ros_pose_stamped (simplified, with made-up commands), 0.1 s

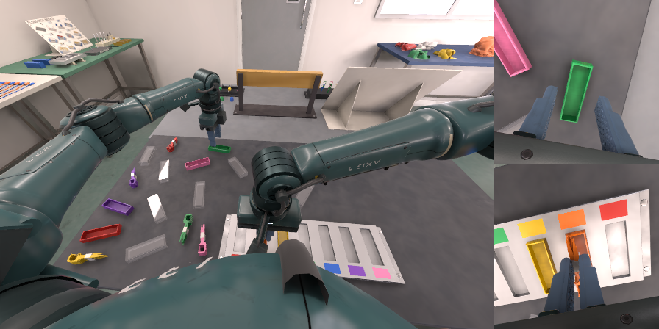R 277 17 70, 0 0 -100, -15 99 0, 8. L 602 254 56, 0 1 -100, 100 0 0, 44. Base. Head 13 46. Camera 108 18 467, 68 16 -72, 22 -97 0
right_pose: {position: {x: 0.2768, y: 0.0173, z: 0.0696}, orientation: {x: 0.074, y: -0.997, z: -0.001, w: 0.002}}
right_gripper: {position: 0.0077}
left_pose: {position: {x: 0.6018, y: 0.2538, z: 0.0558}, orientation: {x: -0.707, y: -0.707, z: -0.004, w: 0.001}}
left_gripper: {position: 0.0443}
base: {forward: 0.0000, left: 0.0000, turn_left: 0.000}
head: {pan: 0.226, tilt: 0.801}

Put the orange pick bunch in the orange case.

right_pose: {position: {x: 0.2836, y: 0.0189, z: 0.0626}, orientation: {x: 0.074, y: -0.997, z: -0.001, w: 0.002}}
right_gripper: {position: 0.0003}
left_pose: {position: {x: 0.6024, y: 0.2508, z: 0.0508}, orientation: {x: -0.707, y: -0.707, z: -0.004, w: 0.001}}
left_gripper: {position: 0.0383}
base: {forward: -0.0001, left: 0.0000, turn_left: 0.000}
